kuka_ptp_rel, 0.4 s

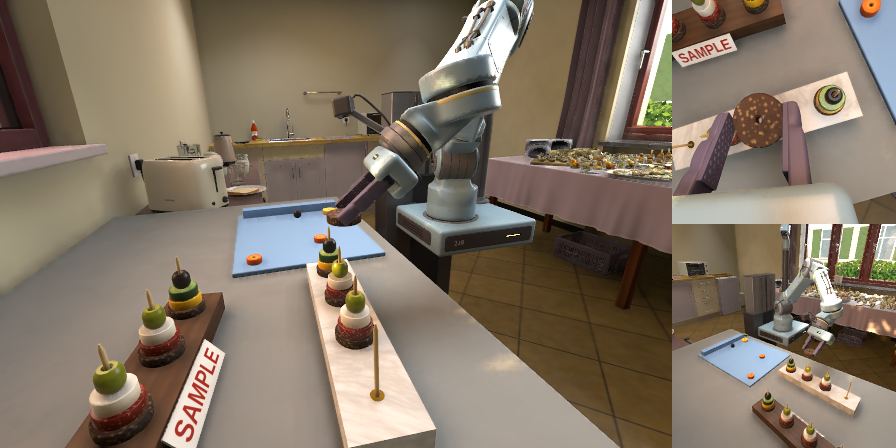R joints 21 41 -23 82 -54 53 -102, 509 -468 159, -15 -72 -68, -98 20 1, 43. Torso joints 483. Camera 903 -577 269, -92 22 -32, 24 97 -4

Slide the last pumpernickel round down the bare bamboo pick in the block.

PTP_REL {A1 0.72, A2 6.90, A3 5.35, A4 -14.92, A5 1.57, A6 2.59, A7 -9.67}
GRIP(43.0)
